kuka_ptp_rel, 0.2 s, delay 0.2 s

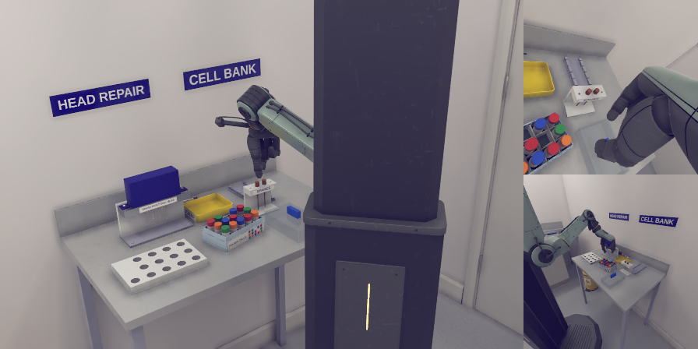R joints -69 -4 119 -35 -98 58, 323 334 213, 1 0 -100, 100 2 1, 20, tips 19 29 149, 20 83 150, 8 52 89, -13 48 80. Torso joints 823. Base. Camera -1081 -27 821, 89 23 -40, 23 -97 -4

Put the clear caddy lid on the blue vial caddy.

PTP_REL {A1 2.88, A2 1.33, A3 -2.88, A4 -2.13, A5 -5.46, A6 9.50}
